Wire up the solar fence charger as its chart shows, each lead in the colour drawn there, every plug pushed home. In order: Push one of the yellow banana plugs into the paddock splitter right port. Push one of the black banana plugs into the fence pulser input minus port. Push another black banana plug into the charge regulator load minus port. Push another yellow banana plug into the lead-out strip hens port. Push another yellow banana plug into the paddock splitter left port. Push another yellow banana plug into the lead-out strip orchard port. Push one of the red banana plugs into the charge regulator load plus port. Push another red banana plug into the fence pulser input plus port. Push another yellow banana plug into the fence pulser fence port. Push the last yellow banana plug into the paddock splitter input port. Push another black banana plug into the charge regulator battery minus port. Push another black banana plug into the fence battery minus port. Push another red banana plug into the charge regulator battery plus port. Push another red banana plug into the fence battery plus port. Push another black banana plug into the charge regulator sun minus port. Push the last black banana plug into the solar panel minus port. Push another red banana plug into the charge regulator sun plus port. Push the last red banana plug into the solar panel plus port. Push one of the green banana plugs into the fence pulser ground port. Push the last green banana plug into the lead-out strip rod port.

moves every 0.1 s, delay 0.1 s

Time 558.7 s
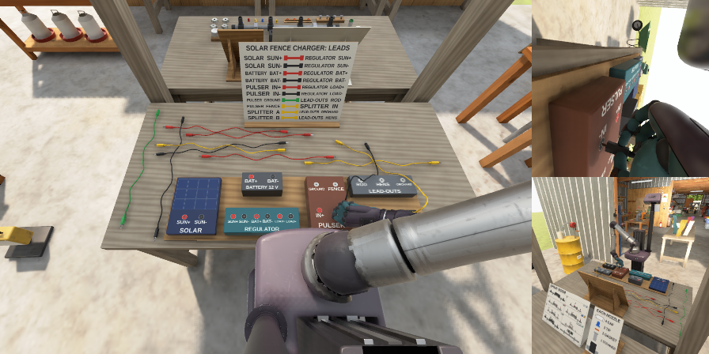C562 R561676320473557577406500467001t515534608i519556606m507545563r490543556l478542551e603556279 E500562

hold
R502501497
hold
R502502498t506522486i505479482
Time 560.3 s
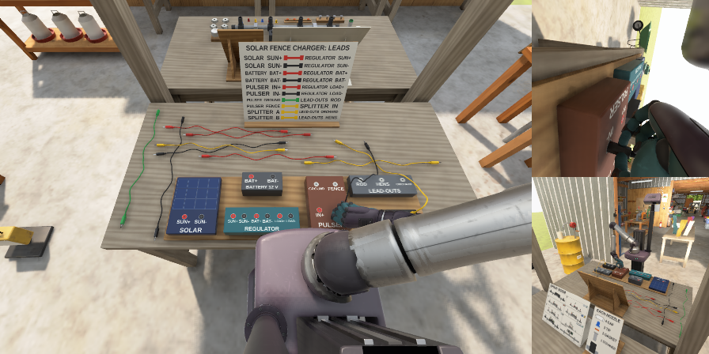C562 R561678320473557577406500467002t514535606i519557606m507545563r490543556l478542551e605559279 E500562

R500503501t505519489i503484490
R500502501t502507497i501494497
R500500502t500499500i500501500
R499499502t500496500i500503500
R499498502t500494500i500504500
Rt501492500i498509501m500499505r500498504l501498503
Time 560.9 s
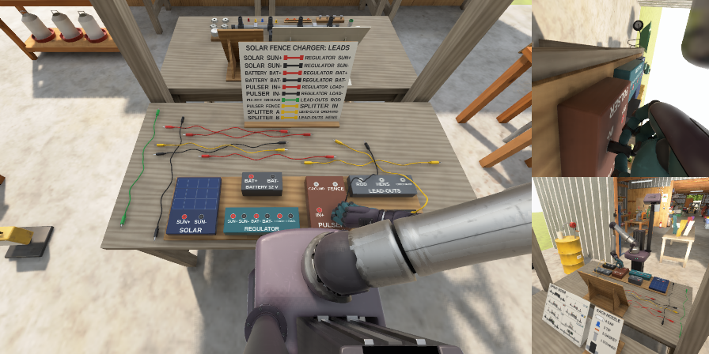C562 R561678320473558577406500467007t514531606i519560606m507545563r490543556l478542551e604558279 E500562

Rt502495500m500499506r500499504l501497504
R499499500t503498500i499504501m499500506r500498507l500499503
Rm499500506r500499505l500500502
Rt501501500m500500505r500500505l500500502
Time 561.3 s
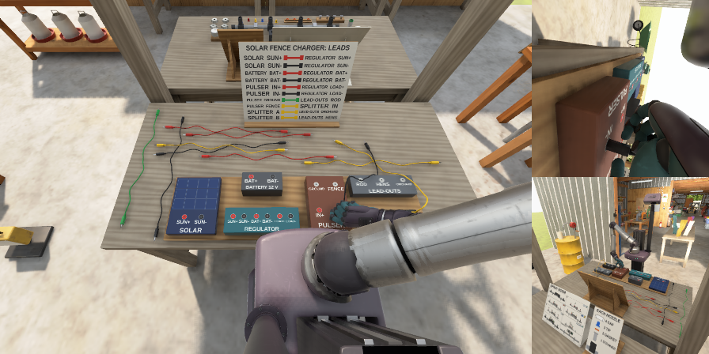C562 R561678321473558577406500467014t517526606i517567607m506544570r490540562l478540555e604558279 E500562

Rm500500502r500500504
Rm500500503r500500505l500500502
Rm500500503l501500502
hold
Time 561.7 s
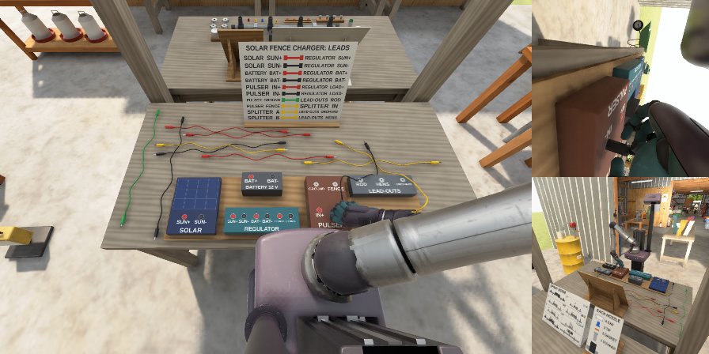C562 R561678321473558577406500467013t517527606i517567607m506543573r490540567l478540558e604558279 E500562

Rm500500503r501500502
Rr501500501l500500501
hold
Rr500500499l500499501
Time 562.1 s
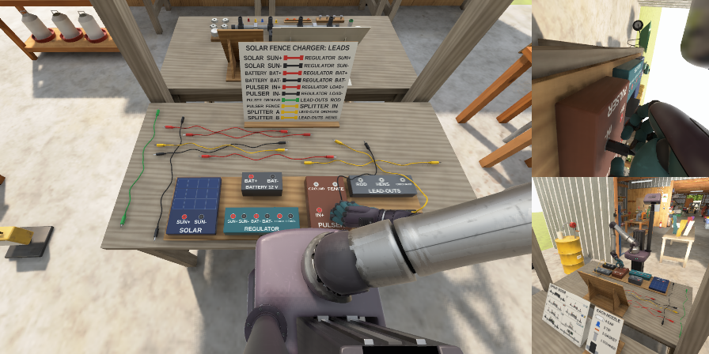C562 R561677321473557577406500467013t517527606i517567607m506543575r491540568l478540559e604558279 E500562

hold
Rr499500499
hold
Rm499501501r499500499
R500497498m500501500r500500499
